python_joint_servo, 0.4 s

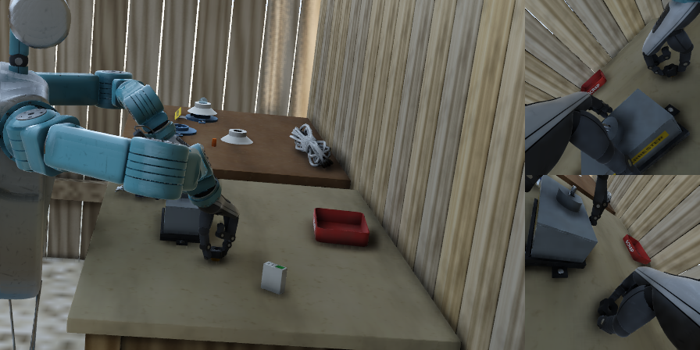R joints 118 71 -118 134 -125 53 -123, 458 -245 900, 0 0 -100, 95 32 0, 17, tips 15 24 124, 15 68 125, 7 45 63. L joints 100 14 -86 114 55 -86 78, 461 -47 954, 0 0 -100, -93 37 0, 96, tips 15 12 123, 21 -106 124, 4 -106 125. Torso joints 234. Camera -271 -1765 1511, 46 85 -25, 89 -44 11
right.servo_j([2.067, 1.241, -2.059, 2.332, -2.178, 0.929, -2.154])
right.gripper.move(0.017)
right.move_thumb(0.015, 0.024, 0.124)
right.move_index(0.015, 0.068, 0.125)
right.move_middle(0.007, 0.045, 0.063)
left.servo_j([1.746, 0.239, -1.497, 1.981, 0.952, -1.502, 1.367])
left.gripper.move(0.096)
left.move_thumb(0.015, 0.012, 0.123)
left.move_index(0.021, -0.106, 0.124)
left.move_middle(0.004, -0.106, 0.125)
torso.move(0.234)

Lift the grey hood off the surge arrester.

right.servo_j([2.066, 1.242, -2.060, 2.331, -2.178, 0.929, -2.156])
right.gripper.move(0.002)
right.move_thumb(0.016, 0.036, 0.121)
right.move_index(0.017, 0.057, 0.122)
left.servo_j([1.736, 0.240, -1.505, 1.986, 0.938, -1.499, 1.373])
left.move_thumb(0.015, 0.007, 0.124)
left.move_index(0.021, -0.101, 0.125)
left.move_middle(0.004, -0.100, 0.125)
